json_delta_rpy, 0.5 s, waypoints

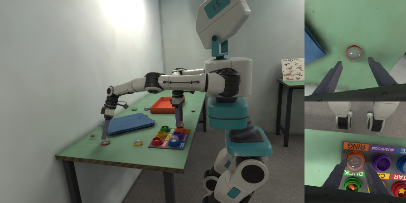R 305 -24 62, 0 0 -100, 8 100 0, 51. L 712 177 58, 31 15 -94, -44 90 0, 73. Base. Camera 104 1090 485, 30 -92 -24, -95 -29 -9

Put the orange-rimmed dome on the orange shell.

{"right": {"position": {"x": -0.4, "y": -0.4, "z": -11.4}, "rotation": {"roll": 0.0, "pitch": 0.1, "yaw": 0.0}, "grip": 0.32}, "left": {"position": {"x": 1.0, "y": -0.8, "z": -29.3}, "rotation": {"roll": 0.0, "pitch": 0.0, "yaw": 0.1}}, "base": {"forward": 0.2, "left": 0.2, "turn_left": 0.0}}
